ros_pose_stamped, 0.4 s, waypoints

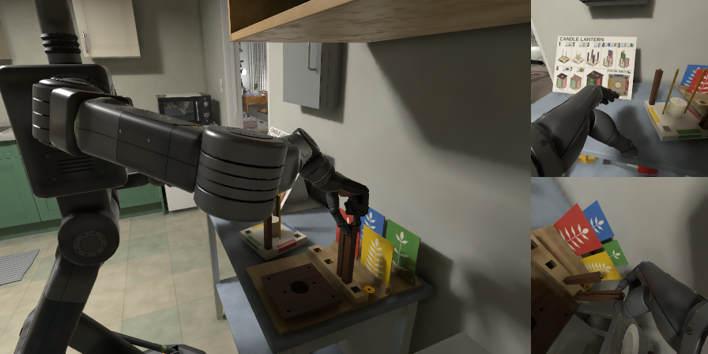R 513 -335 193, 2 -42 -91, 100 5 0, 4, tips 15 32 124, 16 58 126, 7 44 64, -10 41 57, -21 41 52. L 339 154 111, 46 -52 -71, -88 -39 -29, 96, tips 15 12 123, 21 -106 124, 4 -106 125, -13 -107 122, -28 -104 102. Base. Camera 94 -794 540, 38 86 -35, 91 -42 -2
right_pose: {position: {x: 0.5129, y: -0.3346, z: 0.1932}, orientation: {x: 0.674, y: 0.706, z: -0.148, w: 0.157}}
right_gripper: {position: 0.0042}
right_thumb: {thumb_x: 0.0146, thumb_y: 0.0320, thumb_z: 0.1236}
right_index: {index_x: 0.0159, index_y: 0.0580, index_z: 0.1256}
right_middle: {middle_x: 0.0067, middle_y: 0.0444, middle_z: 0.0637}
right_ring: {ring_x: -0.0102, ring_y: 0.0407, ring_z: 0.0572}
right_little: {little_x: -0.0215, little_y: 0.0405, little_z: 0.0517}
left_pose: {position: {x: 0.3394, y: 0.1542, z: 0.1111}, orientation: {x: 0.747, y: -0.547, z: 0.370, w: 0.080}}
left_gripper: {position: 0.0960}
left_thumb: {thumb_x: 0.0150, thumb_y: 0.0120, thumb_z: 0.1231}
left_index: {index_x: 0.0211, index_y: -0.1057, index_z: 0.1242}
left_middle: {middle_x: 0.0040, middle_y: -0.1062, middle_z: 0.1253}
left_ring: {ring_x: -0.0126, ring_y: -0.1069, ring_z: 0.1215}
left_little: {little_x: -0.0281, little_y: -0.1044, little_z: 0.1022}
base: {forward: 0.0000, left: 0.0000, turn_left: 0.000}

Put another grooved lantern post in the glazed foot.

right_pose: {position: {x: 0.4700, y: -0.2451, z: 0.1960}, orientation: {x: 0.438, y: 0.873, z: -0.097, w: 0.191}}
right_gripper: {position: 0.0000}
right_thumb: {thumb_x: 0.0183, thumb_y: 0.0602, thumb_z: 0.1115}
right_index: {index_x: 0.0217, index_y: 0.0284, index_z: 0.1107}
right_middle: {middle_x: 0.0066, middle_y: 0.0453, middle_z: 0.0630}
right_ring: {ring_x: -0.0102, ring_y: 0.0412, ring_z: 0.0568}
right_little: {little_x: -0.0210, little_y: 0.0407, little_z: 0.0514}
left_pose: {position: {x: 0.3392, y: 0.1549, z: 0.1111}, orientation: {x: 0.746, y: -0.545, z: 0.374, w: 0.081}}
base: {forward: -0.0001, left: -0.0002, turn_left: 0.000}
